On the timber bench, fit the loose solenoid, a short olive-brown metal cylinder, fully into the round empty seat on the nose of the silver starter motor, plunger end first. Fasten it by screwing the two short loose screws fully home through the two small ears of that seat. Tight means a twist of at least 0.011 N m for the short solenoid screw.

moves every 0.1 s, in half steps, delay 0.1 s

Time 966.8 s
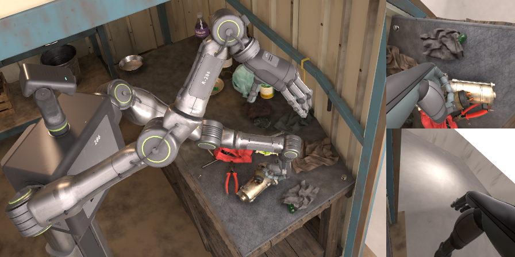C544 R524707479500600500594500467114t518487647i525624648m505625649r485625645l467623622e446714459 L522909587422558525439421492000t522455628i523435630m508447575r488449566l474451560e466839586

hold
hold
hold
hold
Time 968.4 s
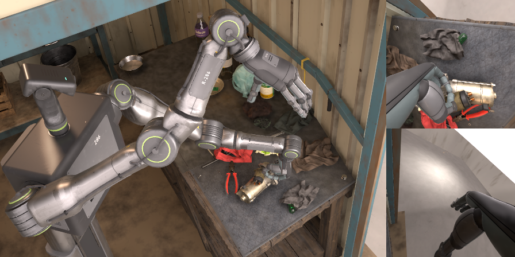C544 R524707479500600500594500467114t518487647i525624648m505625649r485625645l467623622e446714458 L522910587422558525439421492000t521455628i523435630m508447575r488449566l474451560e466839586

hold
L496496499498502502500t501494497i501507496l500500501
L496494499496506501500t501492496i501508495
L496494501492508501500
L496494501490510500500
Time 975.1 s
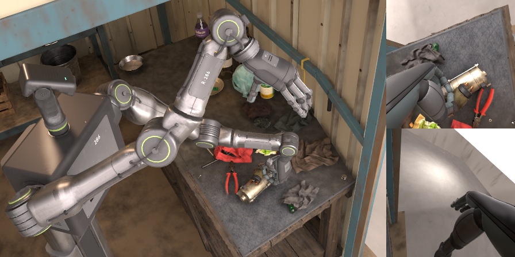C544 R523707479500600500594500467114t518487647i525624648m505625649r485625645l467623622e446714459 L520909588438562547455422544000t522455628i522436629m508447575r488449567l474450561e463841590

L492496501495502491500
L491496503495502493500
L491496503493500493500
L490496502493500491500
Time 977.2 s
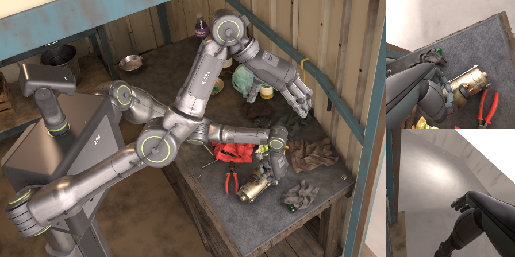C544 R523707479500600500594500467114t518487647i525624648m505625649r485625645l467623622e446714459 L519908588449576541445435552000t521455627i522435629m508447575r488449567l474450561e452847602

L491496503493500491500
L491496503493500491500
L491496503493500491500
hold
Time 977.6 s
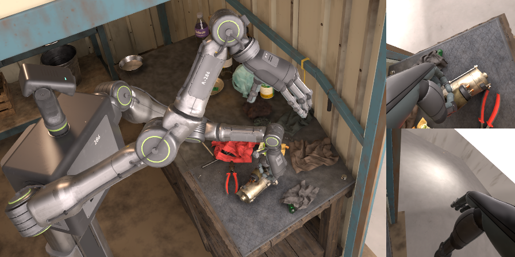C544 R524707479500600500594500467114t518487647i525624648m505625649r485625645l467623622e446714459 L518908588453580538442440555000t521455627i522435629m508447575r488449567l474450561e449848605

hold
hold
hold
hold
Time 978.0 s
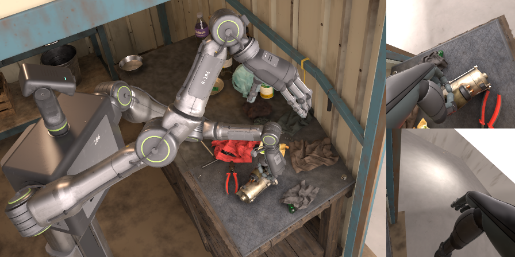C544 R523707479500600500594500467114t518487647i525624648m505625649r485625645l467623622e446714459 L518908588455581537441442556000t521455627i522435629m508447575r488449567l474450561e448848606

L498500502502500502500
L500502500503500509500
L502504498506498515500
L505504497507496519500
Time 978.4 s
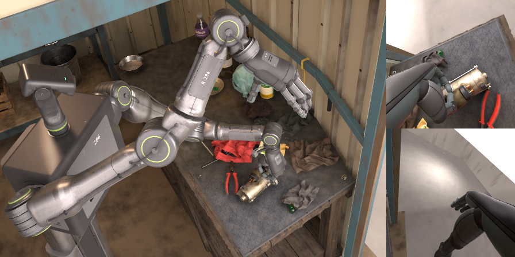C544 R523707479500600500594500467114t518487647i525624648m505625649r485625645l467623622e446714459 L518908588452579538443439555000t521455627i522435629m508447575r488449567l474450561e450847604

L507506497507496519500
L507506495507496519500
L505506495509498520500
L505504495509498520500
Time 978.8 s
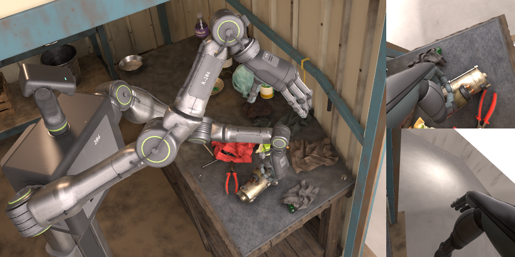C544 R524707479500600500594500467114t518487647i525624648m505625649r485625645l467623622e446714459 L519909588442571540449430551000t521455627i522435629m508447575r488449567l474450561e458844598

L503504496507498519500
L503504496507498517500
L503502496506498515500
L503502496506498513500
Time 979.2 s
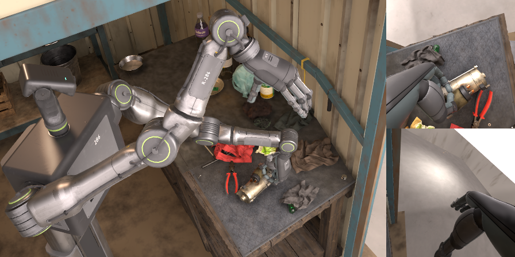C544 R524707479500600500594500467114t518487647i525624648m505625649r485625645l467623622e446714459 L520909587434562542457423547000t521455627i522435629m508447575r488449567l474450561e465839591

L502502498504498513500
L502502498504498513500
L500500498504498511500
hold
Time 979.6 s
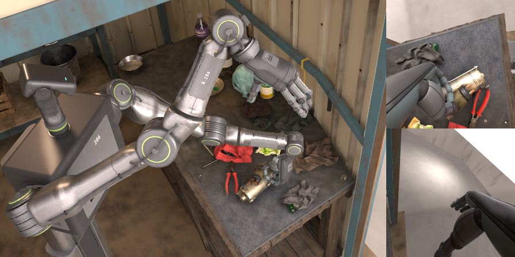C544 R524707479500600500594500467114t518487647i525624648m505625649r485625645l467623622e446714459 L521910587428556542463419544000t521455627i522435629m508447575r488449567l474450561e472833585

hold
hold
hold
hold
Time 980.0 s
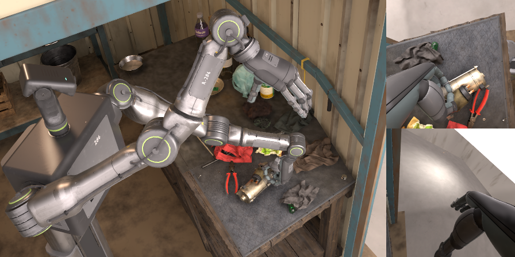C544 R523707479500600500594500467114t518487647i525624648m505625649r485625645l467623622e446714459 L521910587428555543463418544000t521455627i522435629m508447575r488449567l474450561e473832584

hold
hold
R494504497 L494494497
R494510497e497506504 Le507504497
R494520497e497516504 Le502518502
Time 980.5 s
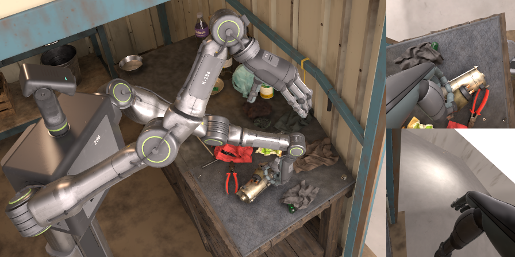C544 R524707479500600500594500467114t518487647i525624648m505625649r485625645l467623622e446715458 L521910587428555543463418544000t521455628i522435629m508447575r488449567l474450561e472833584

R494530497e495524505 L496494499e501532508
R494538499e495534503 Le500540512
R494544499e495540503 Le500544512
R494546497e497542504 Le502544510
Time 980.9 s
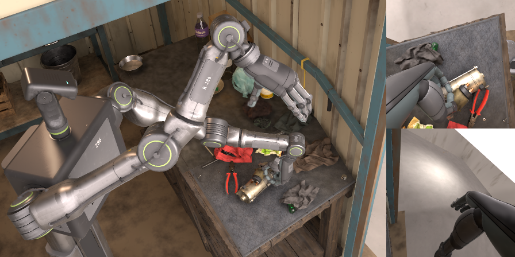C544 R524713479500600500594500467114t518487647i525624648m505625649r485625645l467623622e446720458 L521910587428555543463418544000t521455628i522435629m508447575r488449567l474450561e471840587

R494546497e497542504 L496496499e505540509
R492542497e497540504 L496498499e507536505
R492536497e497534504 Le508528503
R492528497e497524504 Le508520499
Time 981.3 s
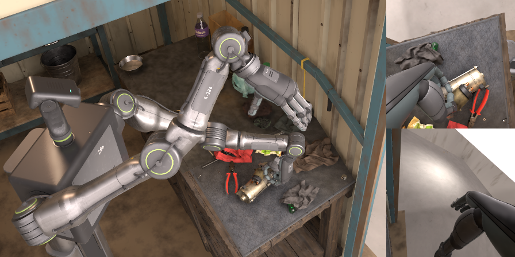C544 R524720479500600500594500467114t518487647i525624648m505625649r485625645l467623622e446728458 L521910587428555543463418544000t521455628i522435629m508447575r488449567l474450561e470848590

R494518497e497514504
hold
hold
hold
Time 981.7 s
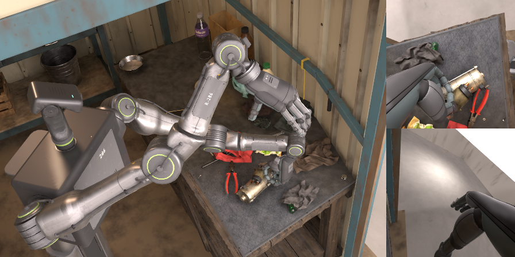C544 R524723479500600500594500467114t518487647i525624648m505625649r485625645l467623622e446730458 L521910587428555543463418544000t521455628i522435629m508447575r488449567l474450561e470850591

hold
L496500497501500504500
L498502498503498509500
L498502498504498511500
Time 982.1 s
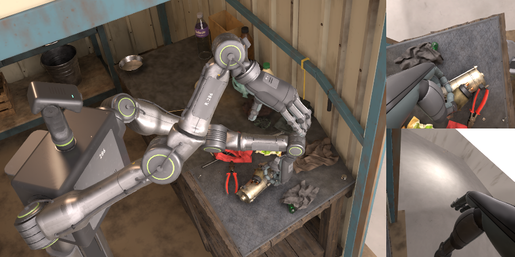C544 R523723479500600500594500467114t518487647i525624648m505625649r485625645l467623622e446730458 L521910587427554543464417543000t521455628i522435629m508447575r488449567l474450561e471849590

L498502498504496511500
L498502498504496513500
L498502498504496513500
L498502498504496513500
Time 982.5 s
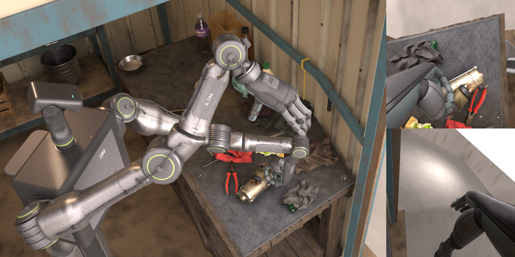C544 R524723479500600500594500467114t518487647i525624648m505625649r485625645l467623622e446730458 L521910587423547542469414541000t521455627i522435629m508447575r488449567l474450561e476844584

L496502497502498510500
L494500497503498507500
L494498499
hold
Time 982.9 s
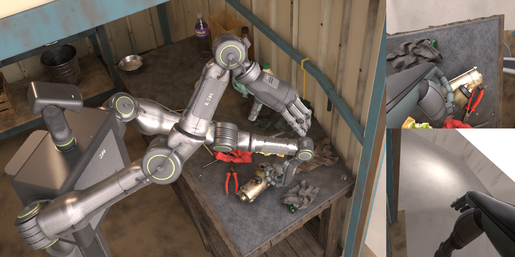C544 R524723479500600500594500467114t518487647i525624648m505625649r485625645l467623622e446730458 L522911586419541542474411538000t521455627i522435629m508447575r488449567l474450561e482837579

L493496503
hold
hold
L492496499
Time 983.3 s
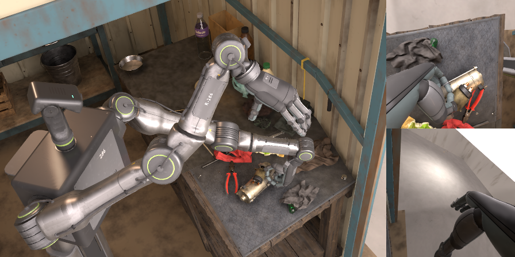C544 R523723479500600500594500467114t518487647i525624648m505625649r485625645l467623622e446730458 L522911587419541542474411538000t521455627i522435629m508447575r488449567l474450561e482837579

hold
hold
hold
hold
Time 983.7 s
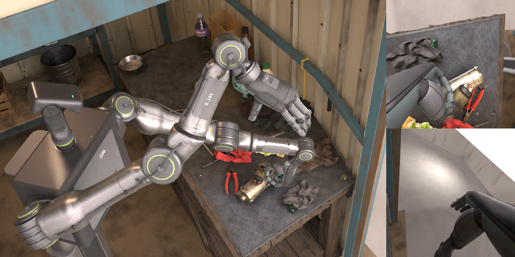C544 R524723479500600500594500467114t518487647i525624648m505625649r485625645l467623622e446730458 L522911587419542542474411538000t521455627i522435629m508447575r488449567l474450561e482837579

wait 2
L490494500
hold
L490492500
L492494501
hold
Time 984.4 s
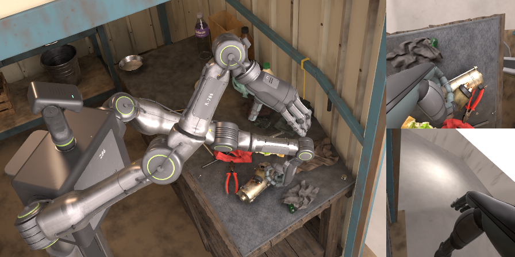C544 R524723479500600500594500467114t518487647i525624648m505625649r485625645l467623622e446730458 L522910587419542542474411538000t521455627i522435629m508447575r488449567l474450561e481838580

L494494501
L494494501
hold
hold
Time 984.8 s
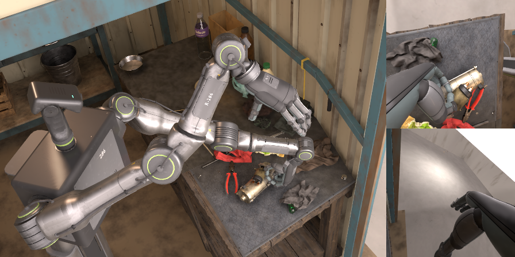C544 R524723479500600500594500467114t518487647i525624648m505625649r485625645l467623622e446730458 L522910587419541542474411538000t521455628i522435629m508447575r488449567l474450561e481837580

hold
hold
hold
Lt499494498i501506497
Lt500498499i501502499
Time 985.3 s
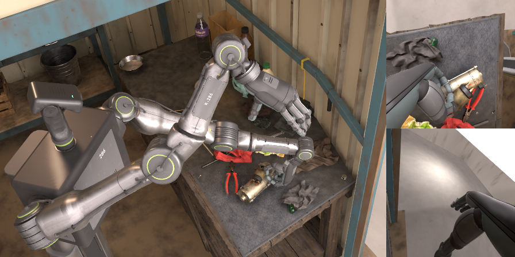C544 R523723479500600500594500467114t518487647i525624648m505625649r485625645l467623622e446730458 L522910587419542542474411538000t521456628i522436629m508447575r488449567l474450561e481837580

Lt500501500i500499500
hold
Lt500501500
Lt500501500i500498500
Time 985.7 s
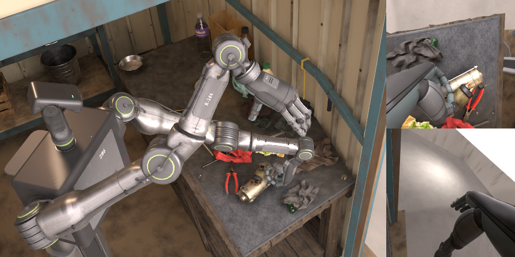C544 R524723479500600500594500467114t518487647i525624648m505625649r485625645l467623622e446730458 L522910587419542542474411538000t521457628i522435629m508447575r488449567l474450561e481837580

Lt500503500i500497500
L492494497t499505500i499496500
Lt499505500i499497500
Lt500505500
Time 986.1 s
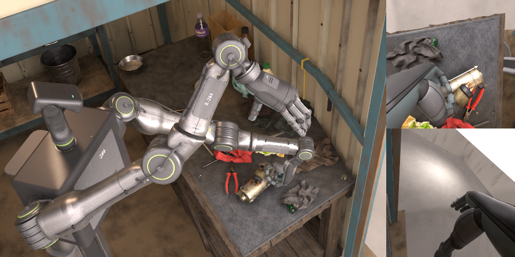C544 R524723479500600500594500467114t518487647i525624648m505625649r485625645l467623622e446730458 L522910587419542542474411538004t521460628i522431629m508447575r488449567l474450561e481837580

Lt500501500i500498500m500501503r500501502l500501502
Lt500498500i500498500m500501507r500503504l501503503
Lm500502508r500502507l501502506
L492494497498500500500m500501507r500501506l501501505
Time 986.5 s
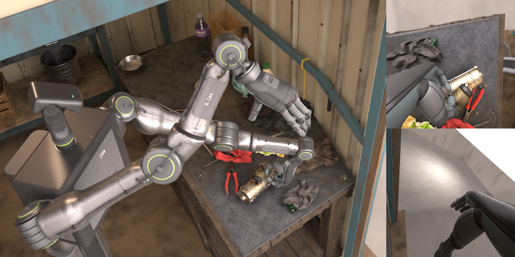C544 R524723479500600500594500467114t518487647i525624648m505625649r485625645l467623622e446730458 L522910587419542542474411538006t521462628i522429629m508448579r488451570l474453563e482837580

L492494497496500497500m500500505r500501505l500500504
L495492493489500490500m500500503r500501504l501501503
L497488491484500483500m500500503l500500502
L500484490479500479500m500500503r500500503l500500502
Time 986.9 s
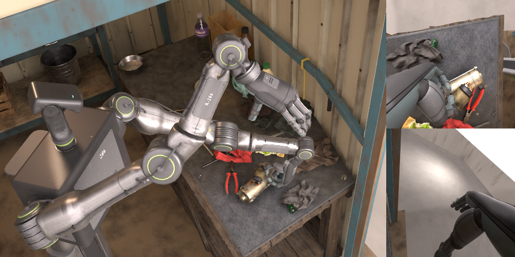C544 R524723478500600500594500467114t518487647i525624648m505625649r485625645l467623622e446730458 L522910586420545540472413541005t521461628i522428629m508449586r488452576l475454569e478842584

L502480488477500478500l500500502
L502478488479502481500
R494500497 L500478486482508485500
L500480488484512487500
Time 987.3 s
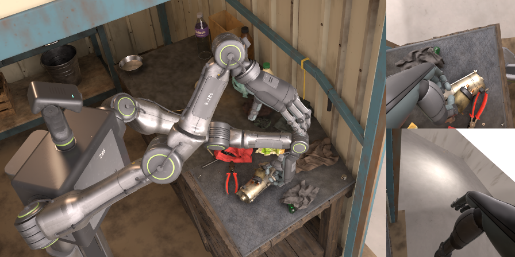C544 R523723479500600500594500467114t518487647i525624648m505625649r485625645l467623622e446730458 L524908584427559535462423551005t521461628i522428629m508449588r488452579l474454571e472847592

L498482490486512488500
L497486493489508492500
L494492497495504495500
L496494497
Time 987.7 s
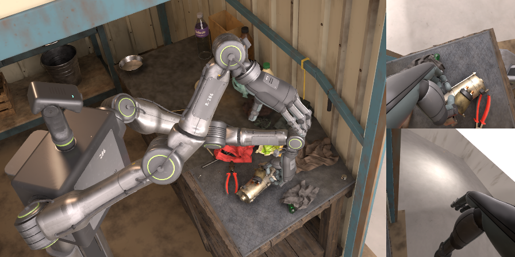C544 R524723479500600500594500467114t518487647i525624648m505625649r485625645l467623622e446730458 L524906583434566535461430559005t521461628i522428629m508449588r488452579l474454571e469849595

hold
hold
hold
hold
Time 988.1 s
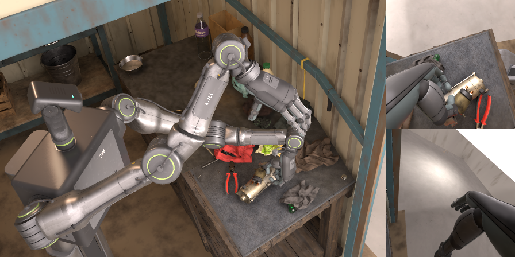C544 R524723479500600500594500467114t518487647i525624648m505625649r485625645l467623622e446730458 L524906583434566535461430560005t521461628i522428629m508449588r488452579l474454571e469849595

L496494501t500503500i499496500
Lt500507500i499493500
L493492503t499510502i498490500
L493492503t499511501i499489500
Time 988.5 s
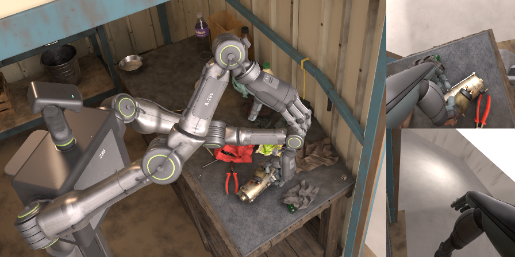C544 R524723479500600500594500467114t518487647i525624648m505625649r485625645l467623622e446730458 L524906583434566535461430560014t521467628i520421629m508449588r488452579l474454571e469849596

L493490503t499510501i499490500
L495490503t499507500
L495490503t499504499
L495490505
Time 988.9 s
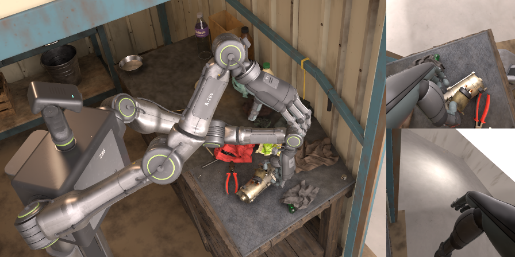C544 R524723479500600500594500467114t518487647i525624648m505625649r485625645l467623622e446730458 L524905584434567535461430560029t519477629i519412630m508449588r488452579l474454571e469849597

Lt500500499
hold
hold
hold
L498506500505496505500t500497500i500504500
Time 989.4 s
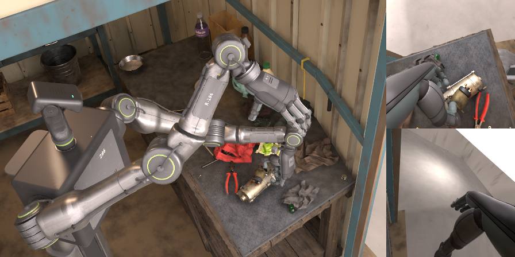C544 R524723479500600500594500467114t518487647i525624648m505625649r485625645l467623622e446730458 L523904584434566535461430560029t519477628i519412630m508449588r488452579l474454571e469849597

L498514502511492510500t500496500i500505500
L500522502516488513500i500505500
L500522502518486515500t501496500i501505500
L495522503522490517500t501496500
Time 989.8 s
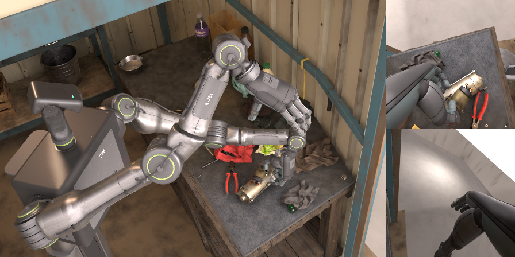C544 R524723479500600500594500467114t518487647i525624648m505625649r485625645l467623622e446730458 L524907585427559535463423552022t519473628i520417630m508449588r488452579l474454571e472847592

L491520507523496520500
L489512508520500517500t500497500i500501500
L489506506516502513500t500501500i500502500
L491500503511502508500t500498499i501505499m500500498r500500498l501500498
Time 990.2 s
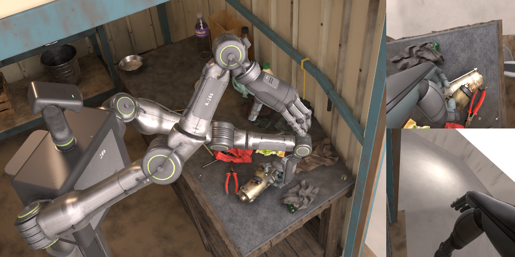C544 R524723479500600500594500467114t518487647i525624648m505625649r485625645l467623622e446730458 L522910587421547539471414542017t520469628i520420629m508449588r488452579l474454571e478841584

L491500503509502505500t500499500i499500500m499500500r499500500l501500500
Li499499500r500500501
Lr500500501l500500501
L494496499500500500500i500499500
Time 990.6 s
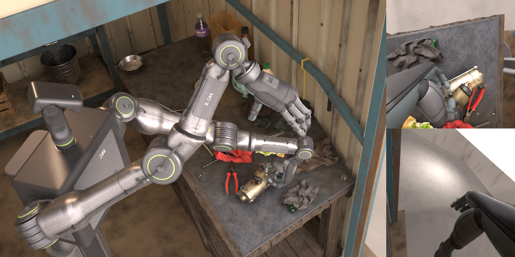C544 R524723479500600500594500467114t518487647i525624648m505625649r485625645l467623622e446730458 L522910587420543542473412539016t520468628i520421629m507449588r488452579l475454571e480839581

hold
hold
hold
hold
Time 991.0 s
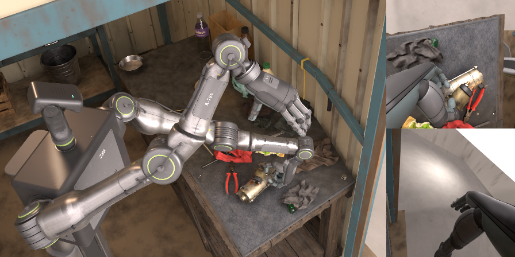C544 R524723479500600500594500467114t518487647i525624648m505625649r485625645l467623622e446730458 L522910587420543541473412539016t520468628i520420629m507449588r488452579l475454571e481838581

L492494497
Lt500498500i500502500
Lt500495500i500505500
hold
L490494497i501505500
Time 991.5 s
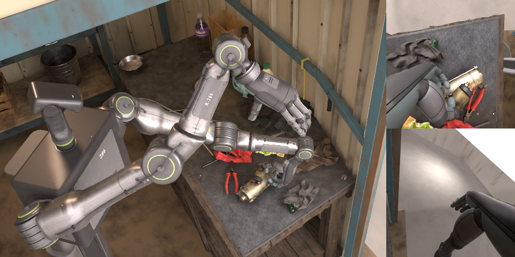C544 R524723479500600500594500467114t518487647i525624648m505625649r485625645l467623622e446730458 L522910587420543541473412539010t520464628i521423630m507449588r488452579l475454571e480838581

Li501505500
Lt500499500
L492494499t500498500i500503500
Lt501497500
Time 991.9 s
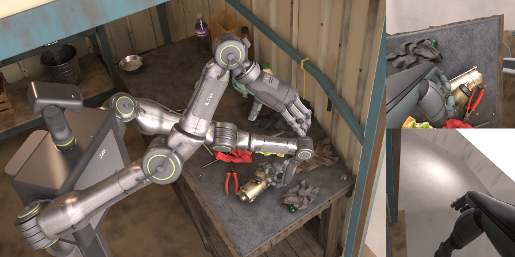C544 R524723479500600500594500467114t518487647i525624648m505625649r485625645l467623622e446730458 L522910587420543541473412539006t520462628i522428630m507449588r488452579l475454571e480839581

Lt501501500
Lt500499499i500504499m500499499r500500499l500500499
Lt500499500i500501500m500499501r500500499l501500500
Lt500499499i500502499m500500501
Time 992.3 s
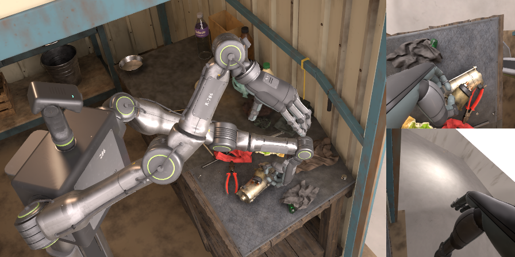C544 R524723479500600500594500467114t518487647i525624648m505625649r485625645l467623622e446730458 L522910587420543541473412539004t521461628i522430630m507448588r488452578l475454571e480840582

Lt500498500i500499500r500500501l500500501
hold
hold
L492494499
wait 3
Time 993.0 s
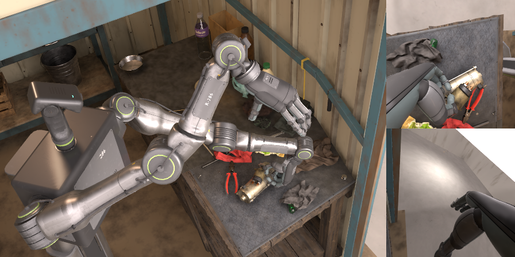C544 R524723479500600500594500467114t518487647i525624648m505625649r485625645l467623622e446730458 L522910587420543541473412539003t521459628i522429630m507449588r488452579l474454571e479840582

hold
Lt500497500i500503500
Lt500496500i500505500
Lt500496500
Lt500497500i501505500
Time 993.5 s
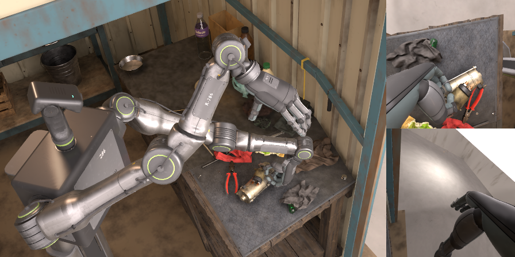C544 R524723479500600500594500467114t518487647i525624648m505625649r485625645l467623622e446730458 L522910587420543541473412539000t521456628i522432630m507449588r488452579l474454571e479840582

Lt500501500i501505500
Li500501500
Lt500498499i500502498m500499499r500500499l501500499
Lt501495498i501504497m500500497r500500496l501500497
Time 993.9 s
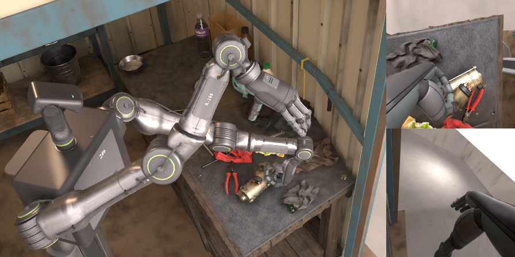C544 R524723479500600500594500467114t518487647i525624648m505625649r485625645l467623622e446730458 L522910587420543541473412539000t521456628i522434630m507449588r488452579l474454571e479840582

Lt501493497i501506496m500500496
Lt501495497i501505497m500500496r500500496l501499497
Lt500496498i500504498m500500496r500500496l501499497
Lt500497499i500503499m500500496l501499497
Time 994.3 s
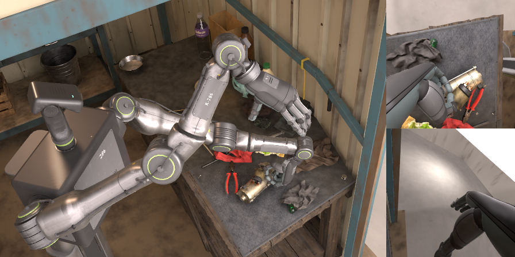C544 R524723479500600500594500467114t518487647i525624648m505625649r485625645l467623622e446730458 L522910587420543541473412539000t521456628i522434630m507448583r488452574l475453567e479840582

Lm500500496r500500497l500500497
Lr500499497l500499498
Lm500499498
hold
hold
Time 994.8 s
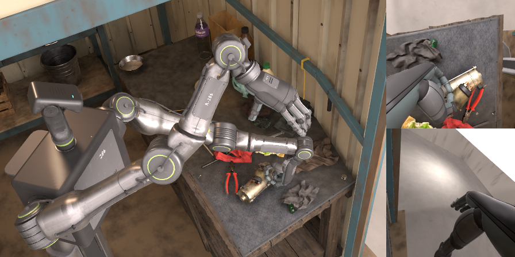C544 R524723479500600500594500467114t518487647i525624648m505625649r485625645l467623622e446730458 L522910587420543541473412539000t521456628i522434630m507447579r488452570l475452564e479840582

L492496499
hold
L490496497
hold
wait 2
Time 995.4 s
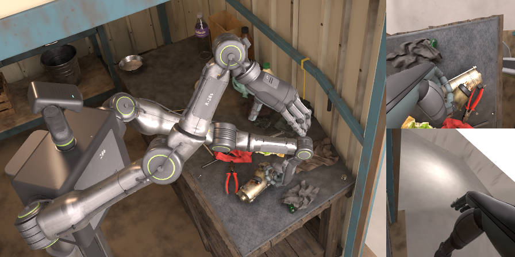C544 R524723479500600500594500467114t518487647i525624648m505625649r485625645l467623622e446730458 L521910587420543541473412539000t520455628i522434630m507447579r488452570l475452564e479841582

hold
Lt501497498r500499499
Lt501496498i501504498m500500499l500500499
Lt501495498m500500498r499499498l500499498
Lt501496498r499499498
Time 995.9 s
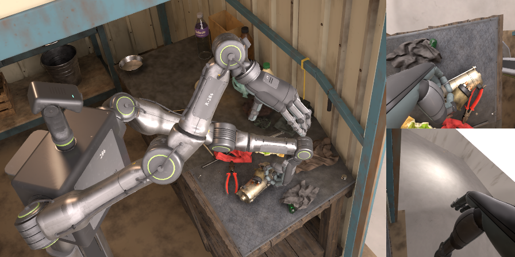C544 R524723479500600500594500467114t518487647i525624648m505625649r485625645l467623622e446730458 L521910587420543541473412539000t520455628i522435630m507447578r489451570l474452563e479841582

Lt501497498i500503498
Lt501496498i500504498
Lt501497498i500503498r500499500
Lt501497499
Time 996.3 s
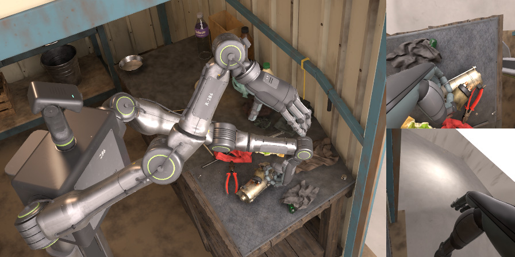C544 R524723479500600500594500467114t518487647i525624648m505625649r485625645l467623622e446730458 L521910587420543541473412539000t520455628i522435630m507447577r488450568l474451562e479841582

Lm500500501r500500501l501501501
L494494499
L496496499m500500502
L496496501
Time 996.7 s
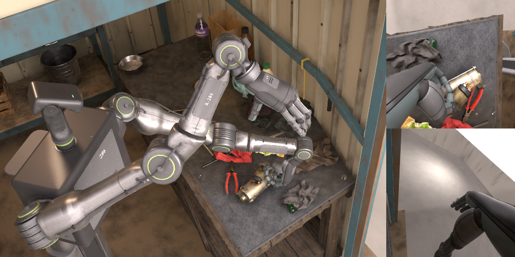C544 R524723479500600500594500467114t518487647i525624648m505625649r485625645l467623622e446730458 L521910587420543541473412539000t520455628i522435630m507448578r488450569l475452563e479841582

hold
hold
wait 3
L496496501
hold
